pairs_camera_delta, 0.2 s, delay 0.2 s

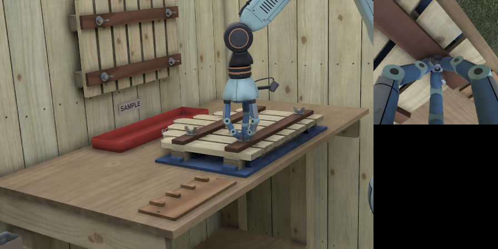R 149 22 1457, 8 97 24, -34 25 -90, 10, tips 0 -12 147, 13 8 147, -10 7 147. Base. Camera 467, -6 -97 -24

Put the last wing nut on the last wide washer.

position x=+0 y=+1 z=+0 rotation rx=+0.1 ry=+0.9 rz=+0.2 grip=+6 thumb thumb_x=+0 thumb_y=-4 thumb_z=+0 index index_x=+4 index_y=+2 index_z=+0 middle middle_x=-3 middle_y=+2 middle_z=+0
